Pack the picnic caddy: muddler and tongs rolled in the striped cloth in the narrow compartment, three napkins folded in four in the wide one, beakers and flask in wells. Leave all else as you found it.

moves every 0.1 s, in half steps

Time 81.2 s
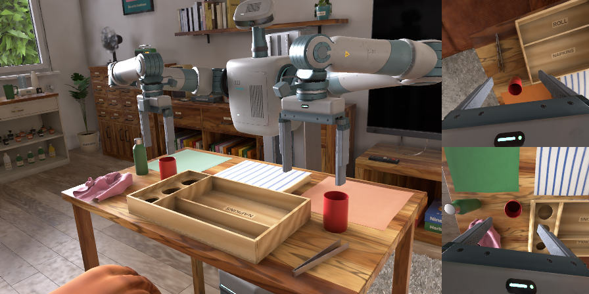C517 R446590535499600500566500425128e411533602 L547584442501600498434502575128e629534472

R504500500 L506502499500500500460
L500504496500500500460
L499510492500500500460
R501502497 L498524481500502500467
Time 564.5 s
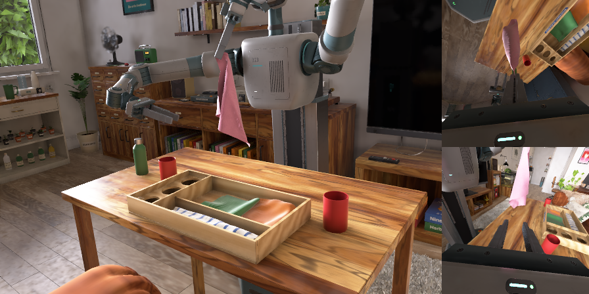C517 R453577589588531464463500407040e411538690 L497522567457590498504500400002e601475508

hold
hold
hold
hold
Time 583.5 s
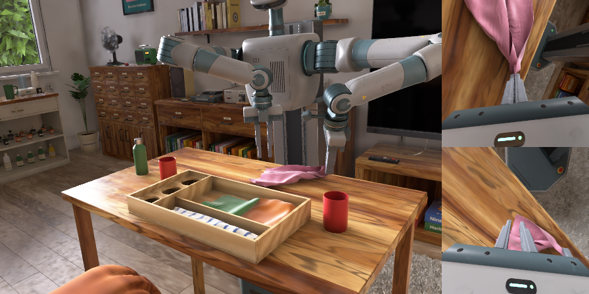C517 R533608556502600499600498499024e465514584 L582616531501594534515467593002e668530509

R522522498501454504500
R519528498503454503500
R516532497501454502500
R510536497501458502500
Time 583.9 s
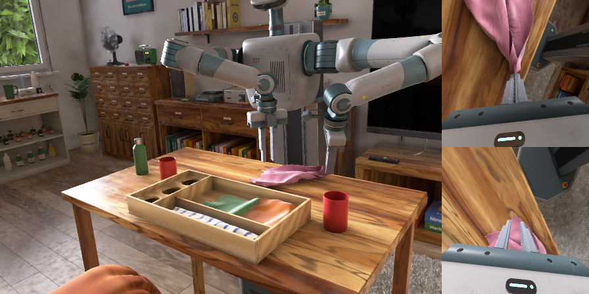C517 R536612556501600500597499525024e469517581 L582616531501594534515467593002e668530509

R507536496500464500500
R505530496500476500500
R503520497500484500500 L502502499
hold
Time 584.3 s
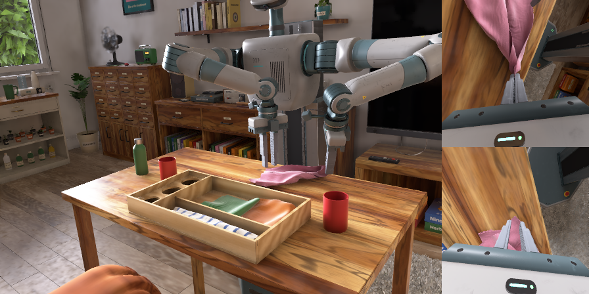C517 R537616555501600500592499539024e469521580 L582616531501594534515467593002e668530509

R502508499
hold
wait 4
R500504497
R500506497
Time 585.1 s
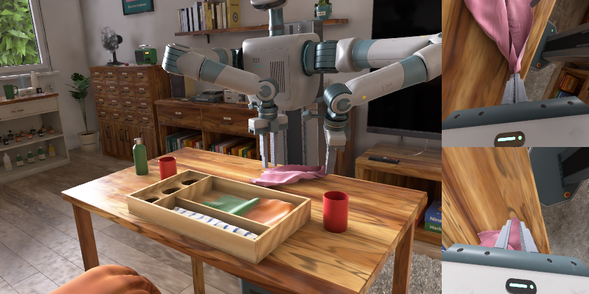C517 R537617556501600500592499539024e469522580 L582616531501594534515467593002e668530509

R500514497498498501500
R502520496
R503524497
R502524496500498500500
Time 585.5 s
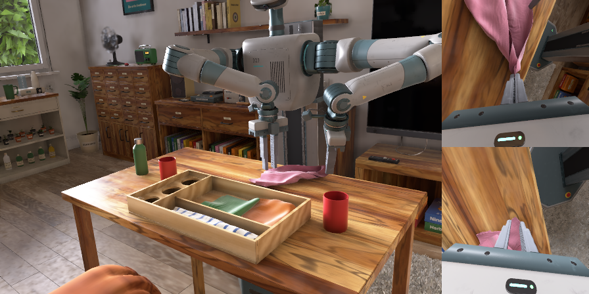C517 R537619556500600500592500540024e470523580 L582616531501594534515467593002e668530509

R500520497
R500514497
hold
R500506497
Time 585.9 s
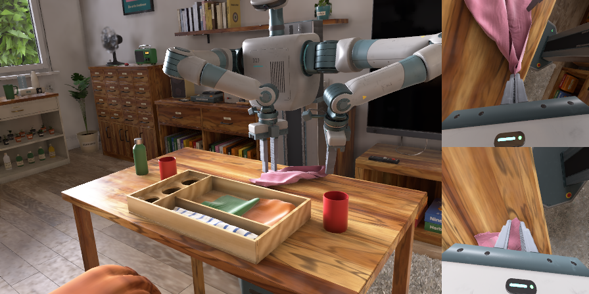C517 R537621555501600500591500541024e470525580 L582616531501594534515467593002e668530509

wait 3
R502504499501500502497
hold
hold
R500504497500500500497
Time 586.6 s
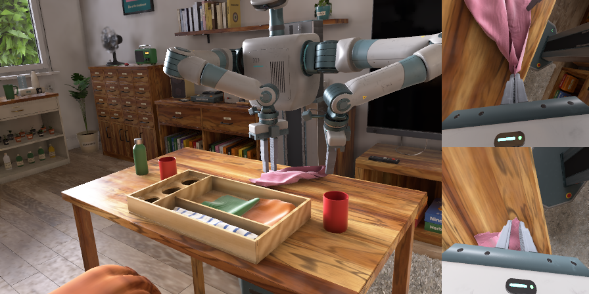C517 R537621555500600500591500541021e470525580 L582616531501594534515467593002e668530509

hold
R500504497500500500497
hold
R500504497500500500497
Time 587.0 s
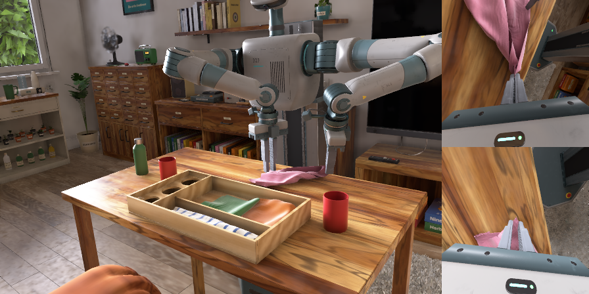C517 R537621555500600500591500541015e470525580 L582616532501594534515467593002e668530509

hold
R500504497500500500497
hold
R502504499501500502497
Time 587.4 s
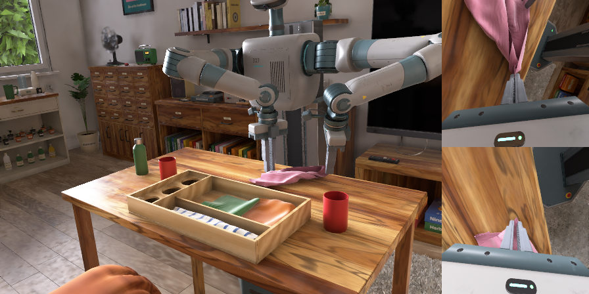C517 R537621555501600500591499541009e469525580 L582616531501594534515467593002e668530509

hold
R502504499500500500497
hold
hold
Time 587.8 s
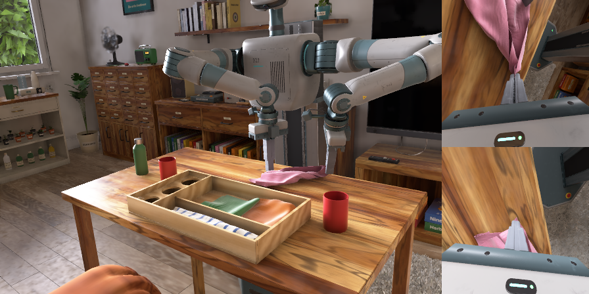C517 R537621556501600500591499541000e469525580 L582616531501594534515467593002e668530509

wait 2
R502502496
R502498496
R502492496
R500486497
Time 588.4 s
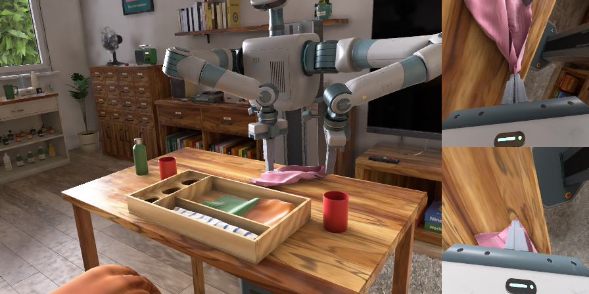C517 R537621555501600500591499541000e469525580 L582616531501594534515467593002e668530509

R500484497
R500488497
hold
hold
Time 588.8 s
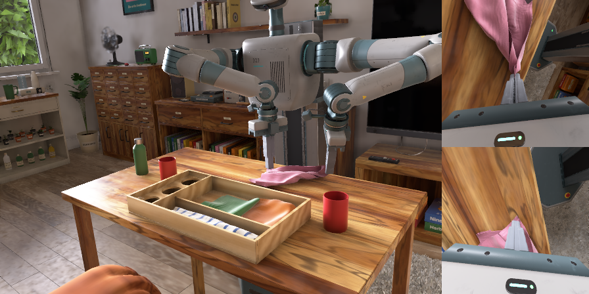C517 R537618555501600500591499541000e469523580 L582616531501594534515467593002e668530509

hold
R502502499501500502534
hold
hold
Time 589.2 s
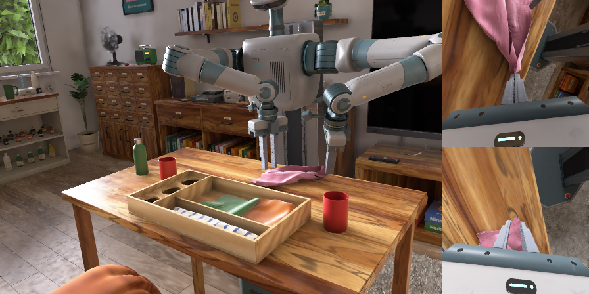C517 R537618556500600500591499541034e469523580 L582616531501594534515467593002e668530509

R502502496
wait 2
R503500495
R505498493
R506498492
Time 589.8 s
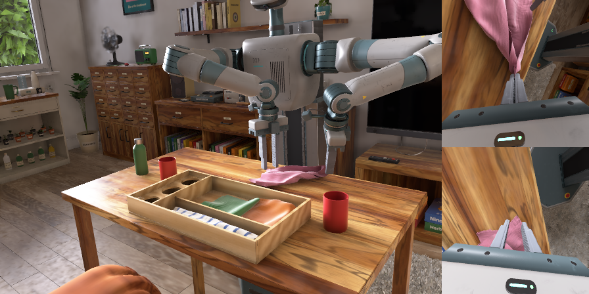C517 R537618555500600500591499541034e470523580 L582616531501594534515467593002e668530509

R505498493
R505498493
hold
hold
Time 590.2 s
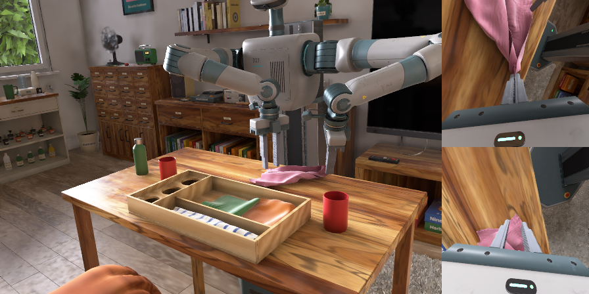C517 R538617554500600500591499541034e471522580 L582616531501594534515467593002e668530509

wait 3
R500504497
hold
hold
R500506497
R500508497
R500516500498498501500
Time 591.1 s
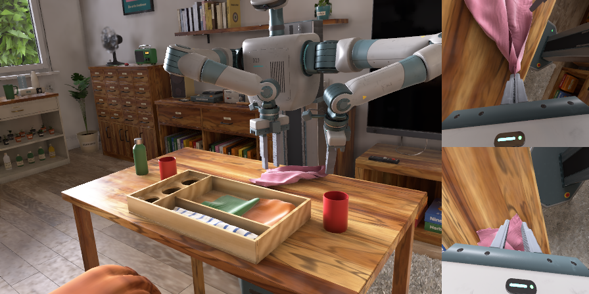C517 R538617554500600500591499541034e470523580 L582616531501594534515467593002e668530509

R500520500e454492525
R501524502
R502524499501498502500
R502522499
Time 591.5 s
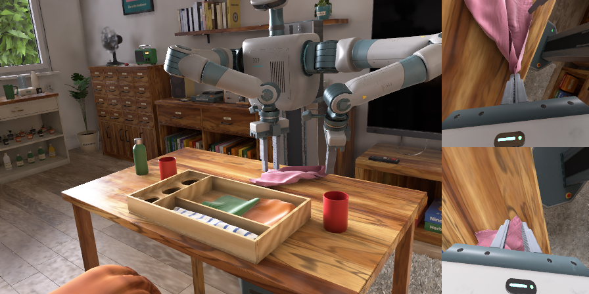C517 R538621555500600500591500542034e471524579 L582616531501594534515467593002e668530509

hold
R502510499
hold
hold
R500510500500500500497
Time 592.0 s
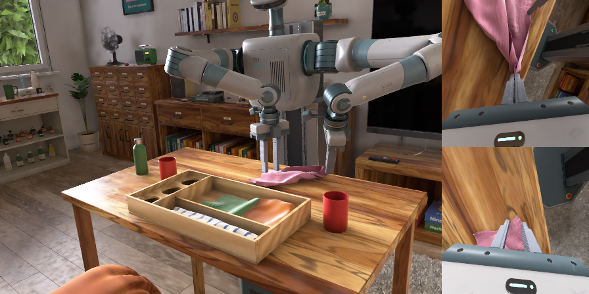C517 R538622555500600500591500542034e471524579 L582616532501594534515467593002e668530509

hold
R499508498500500500497
hold
R500508497501500502497
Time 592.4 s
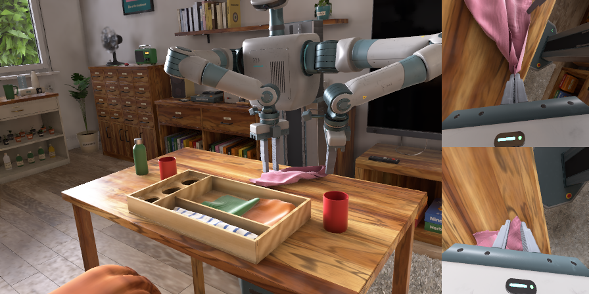C517 R538622555500600500591500542029e471524579 L582616532501594534515467593002e668530509

hold
R502508499501500502497
hold
R499508498500500500497
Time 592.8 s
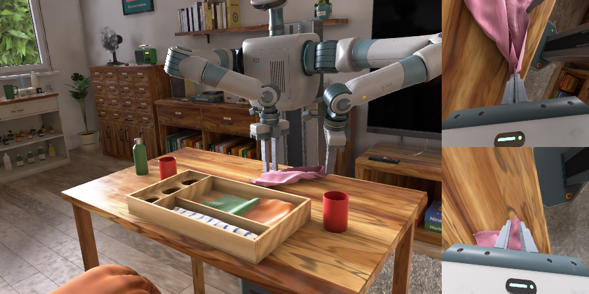C517 R538622555500600500591500542024e471524579 L582616532501594534515467593002e668530509

hold
R499508498501500502497
R502508499501500502500
R502508499501500502497
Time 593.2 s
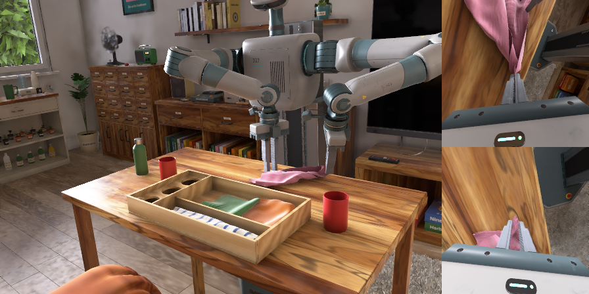C517 R538622555500600500591500542019e471525579 L582616532501594534515467593002e668530509

hold
R499510498501500502497
hold
R499508498501500502497
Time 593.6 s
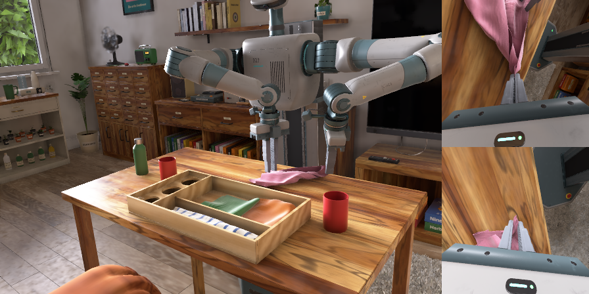C517 R538622555500600500591500542014e471525579 L582616532501594534515467593002e668530509

hold
R499510498500500500497
hold
R502508499500500500497
